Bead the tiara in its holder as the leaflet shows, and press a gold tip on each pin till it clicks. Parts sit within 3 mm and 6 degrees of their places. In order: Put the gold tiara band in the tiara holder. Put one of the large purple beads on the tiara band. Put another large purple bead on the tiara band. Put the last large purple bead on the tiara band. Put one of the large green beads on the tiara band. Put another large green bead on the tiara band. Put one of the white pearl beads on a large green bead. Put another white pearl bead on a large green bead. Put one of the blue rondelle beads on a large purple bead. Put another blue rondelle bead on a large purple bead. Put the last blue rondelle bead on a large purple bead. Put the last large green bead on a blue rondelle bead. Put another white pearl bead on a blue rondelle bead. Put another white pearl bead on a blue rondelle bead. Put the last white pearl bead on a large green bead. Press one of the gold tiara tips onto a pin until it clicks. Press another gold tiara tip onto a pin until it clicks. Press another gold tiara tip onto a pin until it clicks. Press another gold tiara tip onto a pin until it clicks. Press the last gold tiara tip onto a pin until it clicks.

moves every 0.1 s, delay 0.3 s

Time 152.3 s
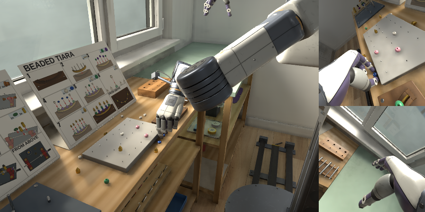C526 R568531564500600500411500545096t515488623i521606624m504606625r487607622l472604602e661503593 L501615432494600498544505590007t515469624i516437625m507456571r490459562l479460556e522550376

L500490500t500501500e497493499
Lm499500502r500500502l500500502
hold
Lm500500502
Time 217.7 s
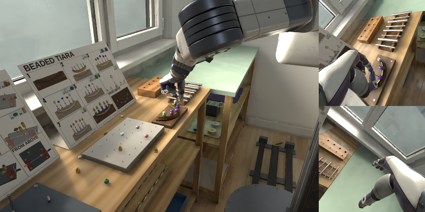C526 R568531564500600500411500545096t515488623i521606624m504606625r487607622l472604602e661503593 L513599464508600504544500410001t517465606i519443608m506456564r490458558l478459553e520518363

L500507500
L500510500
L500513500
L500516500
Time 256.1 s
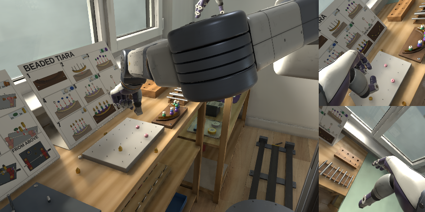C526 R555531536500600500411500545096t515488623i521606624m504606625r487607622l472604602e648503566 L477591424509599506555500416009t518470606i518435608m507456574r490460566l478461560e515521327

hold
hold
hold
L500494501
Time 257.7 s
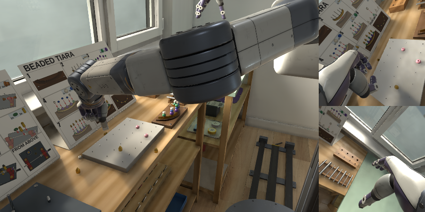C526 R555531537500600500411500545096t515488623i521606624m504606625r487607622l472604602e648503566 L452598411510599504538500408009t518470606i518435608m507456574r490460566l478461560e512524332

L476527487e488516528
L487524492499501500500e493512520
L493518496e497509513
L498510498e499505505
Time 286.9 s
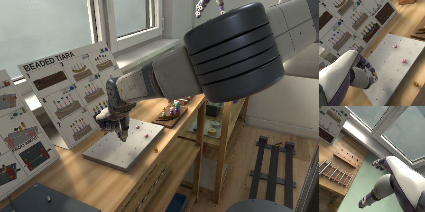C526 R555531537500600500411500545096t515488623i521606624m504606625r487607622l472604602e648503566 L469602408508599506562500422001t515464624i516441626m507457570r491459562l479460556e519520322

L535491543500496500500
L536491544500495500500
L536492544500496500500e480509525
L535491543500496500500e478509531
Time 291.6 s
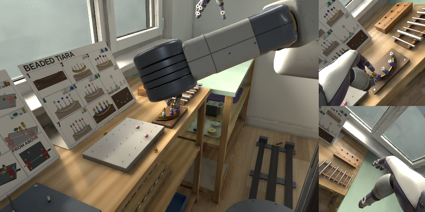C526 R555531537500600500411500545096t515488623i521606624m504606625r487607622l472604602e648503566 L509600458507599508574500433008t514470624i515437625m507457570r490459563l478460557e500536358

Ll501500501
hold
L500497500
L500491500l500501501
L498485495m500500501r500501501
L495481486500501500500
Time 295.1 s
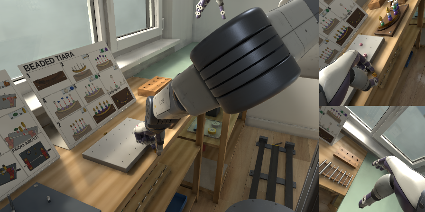C526 R555531537500600500411500545096t515488623i521606624m504606625r487607622l472604602e648503566 L494616409509599505547500412008t515470624i515437625m506457574r490460566l479461560e522522320

Lt500498499i500502499
Lt500498499i500503499m500500498r500499498l500500498
Lm500500497r500500497
Lt501496499l501500498
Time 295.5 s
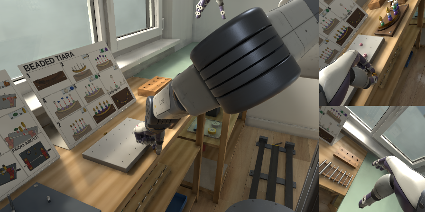C526 R555531537500600500411500545096t515488623i521606624m504606625r487607622l472604602e648503566 L494616409509599505547500412001t515465625i516441626m506457574r490460566l479461560e522522320

Lm500500497r500500498l501499498
hold
hold
L500497500
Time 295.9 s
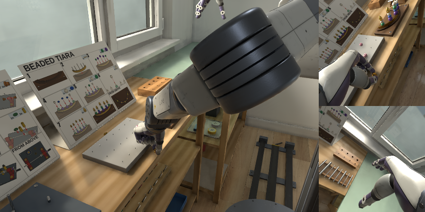C526 R555531537500600500411500545096t515488623i521606624m504606625r487607622l472604602e648503566 L494616409509599505547500412001t515465625i516441625m506457572r490460564l479461558e522522320

L500495500
L500493500
L500494500
hold
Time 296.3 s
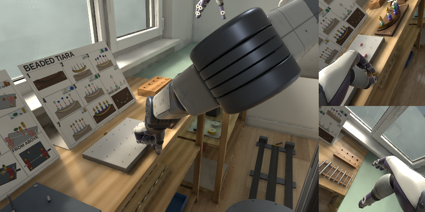C526 R555531537500600500411500545096t515488623i521606624m504606625r487607622l472604602e648503566 L494615409509599505547500412001t515465624i516441626m506456570r490460563l479460556e522521320

L499498500
hold
hold
hold
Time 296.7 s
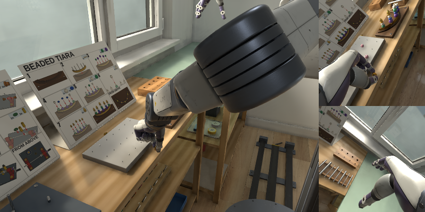C526 R555531537500600500411500545096t515488623i521606624m504606625r487607622l472604602e648503566 L494613409509599505547500412001t515465624i516441626m506456570r490460563l479460556e523521319

L500493500
L500486501
L499478507500499500500
L498474517500498500500
L495474531500496500500
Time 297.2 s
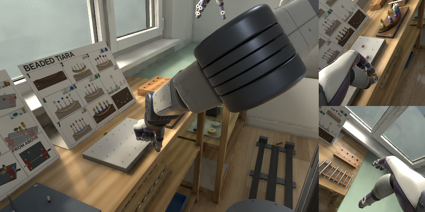C526 R555531537500600500411500545096t515488623i521606624m504606625r487607622l472604602e648503566 L494613409509599505547500412001t515465624i516441626m506456570r490460563l479460556e523520319

L493477542500493500500
L492480550500492500500
L493480554500491500500
L500481554500491500500
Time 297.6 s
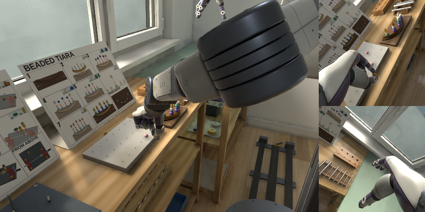C526 R555531537500600500411500545096t515488623i521606624m504606625r487607622l472604602e648503566 L493602416509599505550500414001t515465624i516441626m506456570r490460563l479460556e520520322

L509482553500491500500e470505542
L522485550500491500500
L530487547500491501500
L538490543500491500500
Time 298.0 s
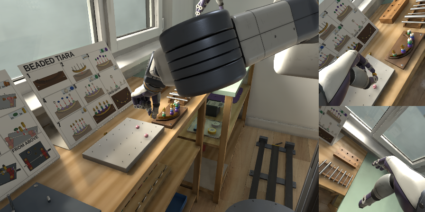C526 R555531537500600500411500545096t515488623i521606624m504606625r487607622l472604602e648503566 L492595437509599506560500420001t515465624i516441626m506456570r490460563l479460556e508523337

L539493538500491500500
L535498531500492500500
L529502525500494500500e491513540
L518509516500496500500e495510526
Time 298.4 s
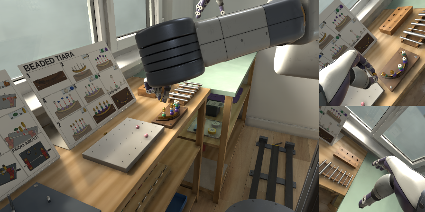C526 R555531537500600500411500545096t515488623i521606624m504606625r487607622l472604602e648503566 L503590455508599507569500428001t515465624i516441626m506456570r490460563l479460556e500528354

L510513509
L504511503
hold
Lt499497499i500504499r499499499
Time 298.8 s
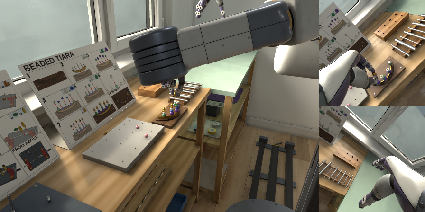C526 R555531537500600500411500545096t515488623i521606624m504606625r487607622l472604602e648503566 L513591463507599508574500433001t515465624i516441626m506456570r490460563l479460556e497531365

hold
hold
L500503499t501495499i501504499m500500499
L500506499r500500499l500500499
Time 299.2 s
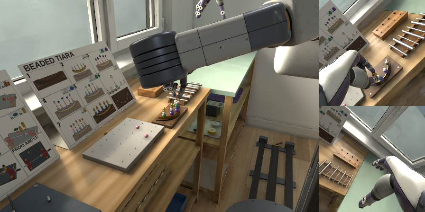C526 R555531537500600500411500545096t515488623i521606624m504606625r487607622l472604602e648503566 L514594464507599508575500434001t515465624i516441626m506456570r490459562l479460556e497533366

L500508499
L500507500m500500499
L501506500
L501505500
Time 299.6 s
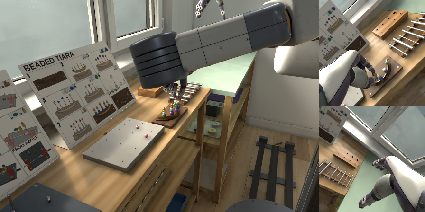C526 R555531537500600500411500545096t515488623i521606624m504606625r487607622l472604602e648503566 L514595464507599508575500433001t515464624i516441626m506456570r490459562l479460556e498534366

L500505500
L500505500
hold
hold
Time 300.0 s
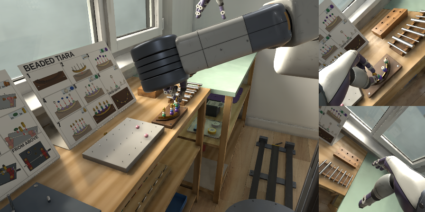C526 R555531537500600500411500545096t515488623i521606624m504606625r487607622l472604602e648503566 L514597464507599508575500433001t515464625i516441626m506456569r490459561l479460555e498535366

L500500500
L500498500
L500497500
hold
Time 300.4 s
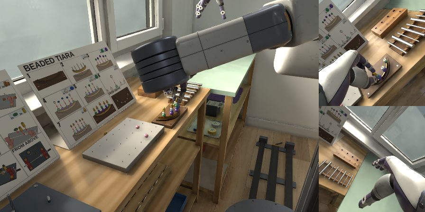C526 R555531537500600500411500545096t515488623i521606624m504606625r487607622l472604602e648503566 L514598464507599508575500433001t515465625i516442626m506456569r490459561l479460555e498536366

hold
hold
hold
L500500500
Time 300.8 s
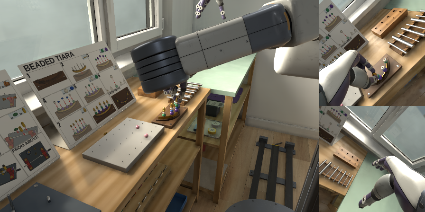C526 R555531537500600500411500545096t515488623i521606624m504606625r487607622l472604602e648503566 L514597464507599508575500433001t515465625i516441626m506456569r490459561l479460555e498536366

L500501500t501497499i500503499
Lt500499500i500501500
Lt500501500i500499500
Lt500503500i500497500
Lt500505500i499495500
Lt500505500i499495500m500500502r500500502l500500502
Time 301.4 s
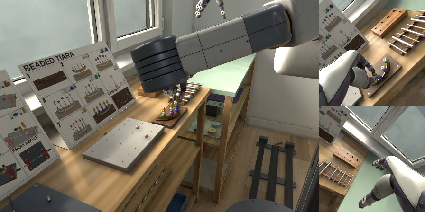C526 R555531537500600500411500545096t515488623i521606624m504606625r487607622l472604602e648503566 L514597464507599508575500433002t515465625i516441626m506456569r490459561l479460555e498536366

Lm500501503
Lt500501500m500501503r500501503
Lm500500502r500500502l500500502
Lm500500502r500500502
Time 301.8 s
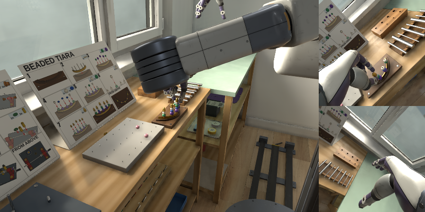C526 R555531537500600500411500545096t515488623i521606624m504606625r487607622l472604602e648503566 L514597464507599508575500433009t515470625i515436626m506456570r490459562l478460556e498536366

Lr500500502
Lm500500502l501501501
Li500501500
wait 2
L500494500
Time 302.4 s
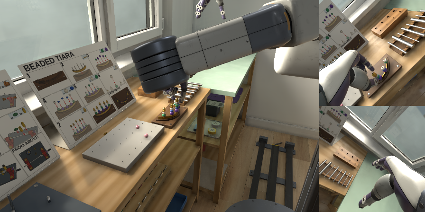C526 R555531537500600500411500545096t515488623i521606624m504606625r487607622l472604602e648503566 L514597464507599508575500433009t515471625i515436626m506457574r490460566l479461559e498536366

L498487500
L491483500499500501500
L483485500497499502500e496484502
L481491501492497505500
L484498502488496507500
L484504503485495509500
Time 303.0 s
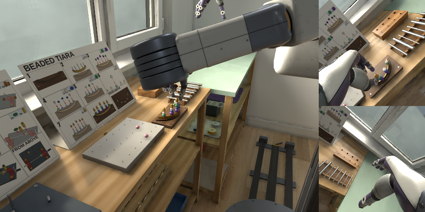C526 R555531537500600500411500545096t515488623i521606624m504606625r487607622l472604602e648503566 L512593463506600507575500433009t515471625i515436626m506457574r490460566l479461559e497532366

L480506503485494509500
L476508502484494510500
L474510501484494510500
L474510502484495510500e499495533
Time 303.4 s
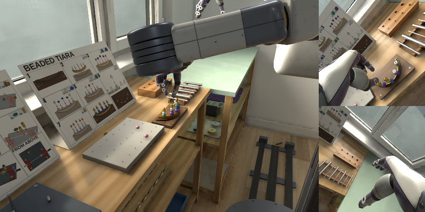C526 R555531537500600500411500545096t515488623i521606624m504606625r487607622l472604602e648503566 L505592464497600492578497438009t515471625i515436626m506457574r490460566l479461559e495529376

L473510502485495510500
L473510503485494510500
L474511502485494510500
L474511502484494510500
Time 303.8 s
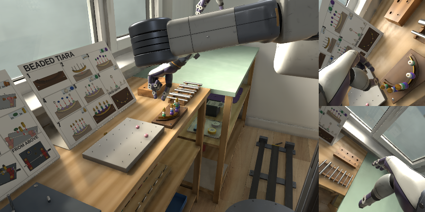C526 R555531537500600500411500545096t515488623i521606624m504606625r487607622l472604602e648503566 L496595463487595473583495444009t515471625i515436626m506457574r490460566l479461559e495528385

L473511501484495510500
L474511501485495509500
L475511501485495510500e509504532
L479510502485495510500
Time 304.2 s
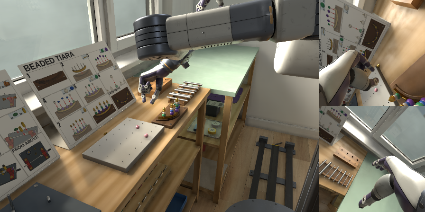C526 R555531537500600500411500545096t515488623i521606624m504606625r487607622l472604602e648503566 L484599463477584451588496453009t515471625i515436626m506457574r490460566l479461559e497529401

L484509502486495509500
L485514501489496507500
L484519500493498505500
L486521500
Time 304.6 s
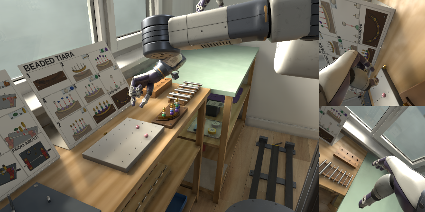C526 R555531537500600500411500545096t515488623i521606624m504606625r487607622l472604602e648503566 L475602463472571435591498459009t515471625i515436626m506457574r490460566l479461559e499531410

L492518500
L497511500
L500504500500500500500
hold
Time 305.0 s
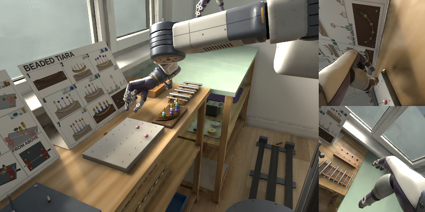C526 R555531537500600500411500545096t515488623i521606624m504606625r487607622l472604602e648503566 L469609463471561427593500463009t515471625i515436626m506457574r490460566l479461559e504537417

hold
hold
L499504499
L498508498
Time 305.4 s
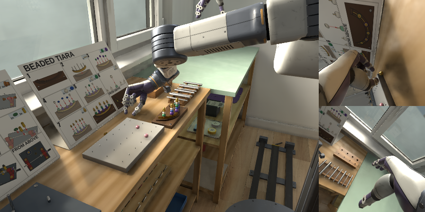C526 R555531537500600500411500545096t515488623i521606624m504606625r487607622l472604602e648503566 L469611463471561427593500463009t515471625i515436626m506457574r490460566l479461559e504538418

L498511497
L499510497
L499509497
L499508497
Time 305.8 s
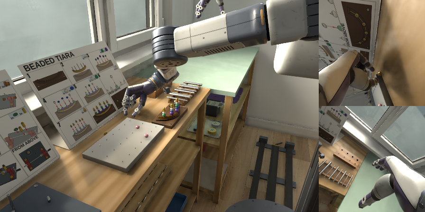C526 R555531537500600500411500545096t515488623i521606624m504606625r487607622l472604602e648503566 L468613463471561427593500463009t515471625i515436626m506457574r490460566l479461559e505539418

L499505498
hold
hold
L499501500t500500499
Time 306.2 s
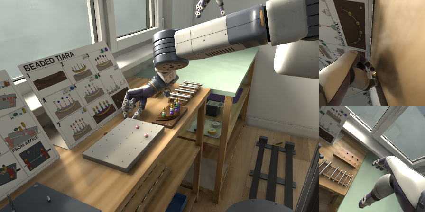C526 R555531537500600500411500545096t515488623i521606624m504606625r487607622l472604602e648503566 L468616462471561427593500463009t515470625i515436626m506457574r490460566l479461559e505541417

L500501500t500494500i501506500
hold
Lt500495500i501507500
Li500504499
Lt500496499i501507498m500500498r500500498l500500499
Lm500500497r500500497l500500498
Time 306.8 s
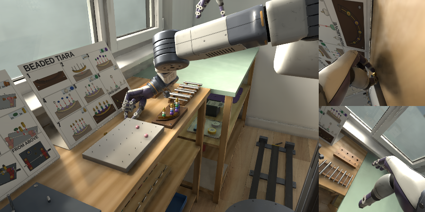C526 R555531537500600500411500545096t515488623i521606624m504606625r487607622l472604602e648503566 L468616462471561427593500463002t516466625i516440626m506457574r490460566l479461559e506541418

L500500500t500496499i501505499
Lm500500497r500499498l500499498
Lr500499498
hold
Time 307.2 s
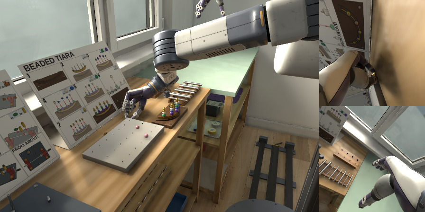C526 R555531537500600500411500545096t515488623i521606624m504606625r487607622l472604602e648503566 L468616462471561427593500463001t515465625i516442626m506457572r490460564l479461558e505541417

L500500501
L501499502
L503497504504500499500e497494499
L503496504510501496500
L503496504515501494500
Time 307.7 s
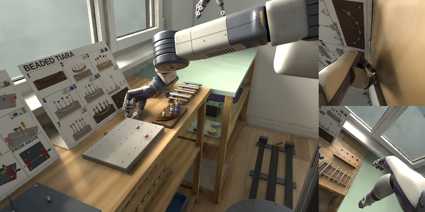C526 R555531537500600500411500545096t515488623i521606624m504606625r487607622l472604602e648503566 L468616462471561427593500463001t515465625i516442626m506457570r490459562l478460557e505541418

L504497504517501493500
L505498506518501493500
L505498506518501492500
L506498507518501492500
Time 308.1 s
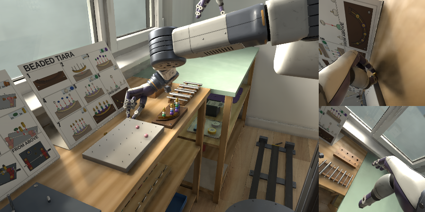C526 R555531537500600500411500545096t515488623i521606624m504606625r487607622l472604602e648503566 L470615464474574438592500462001t515465625i516442626m506457570r490459562l478460557e502538411

L506498507518501492500e493496475
L506498507517501492500
L505498506517501492500
L506499505517501492500
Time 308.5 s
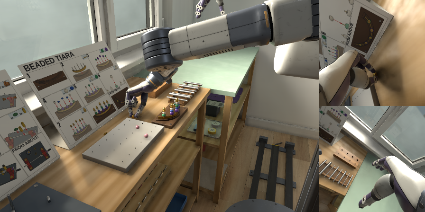C526 R555531537500600500411500545096t515488623i521606624m504606625r487607622l472604602e648503566 L472615468482589458592500460001t515465625i516442626m506457570r490459562l478460557e499537402

L505499505518501493500
L504499505518501493500
L503500504518501492500
L503500502517501492500e500503473
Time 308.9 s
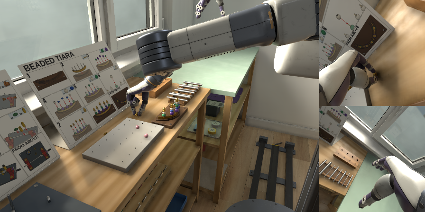C526 R555531537500600500411500545096t515488623i521606624m504606625r487607622l472604602e648503566 L475615471491598480591500459001t515465625i516442626m506457570r490459562l478460557e497538392

L502500501517501492500
L501500500517501492500
L499501498518501491500
L498500497518502492500
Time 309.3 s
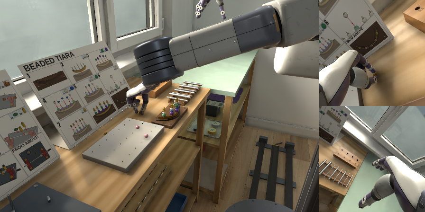C526 R555531537500600500411500545096t515488623i521606624m504606625r487607622l472604602e648503566 L476615473500600500591500458001t515465625i516442626m506457570r490459562l478460557e497539384

L498501496517502492500
L499501497517501492500
L498502497517501491500e506505479
L499501497514501493500
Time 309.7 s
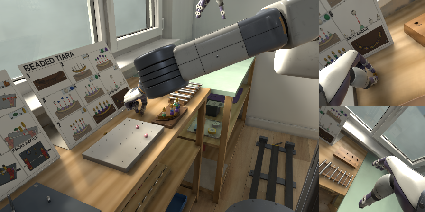C526 R555531537500600500411500545096t515488623i521606624m504606625r487607622l472604602e648503566 L476615473512596525590500456001t515465625i516442626m506457570r490459562l478460557e499542371

L499500498508500496500
L500500500
hold
hold
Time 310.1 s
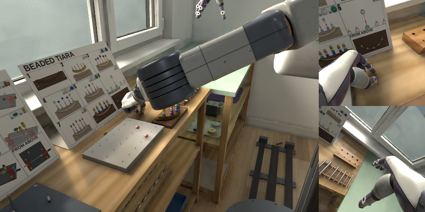C526 R555531537500600500411500545096t515488623i521606624m504606625r487607622l472604602e648503566 L476615473521589541589500455001t515465625i516442626m506457570r490459562l478460557e501544365

L500501500503500499500
L500502499505500498500
L500503498505500498500t501495499i500504499l501500499
L499502499503500498500t501497499i500503499
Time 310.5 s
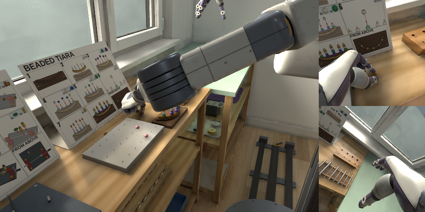C526 R555531537500600500411500545096t515488623i521606624m504606625r487607622l472604602e648503566 L476615473521588542589500455001t515465625i516442626m506457570r490459562l478460557e501544364

L500502500t500499500i500501500l500501500
Lt499501500i500499500l500500501
Lt499503500i500497500
L500501500t500505500i500495500
